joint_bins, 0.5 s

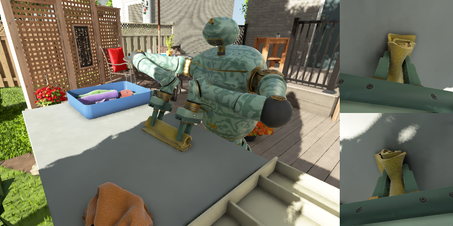R joints 122 25 -105 121 -136 95 155, 512 -66 827, 39 -1 -92, -92 -10 -39, 24. L joints 106 36 -88 127 104 -113 40, 503 113 827, 37 1 -93, 93 3 37, 25. Torso joints 150. Base. Camera 975 620 1232, -58 -72 -39, -78 62 1

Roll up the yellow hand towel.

128 128 128 128 127 128 128 40 128 129 128 128 128 128 127 37 128 128 128 128
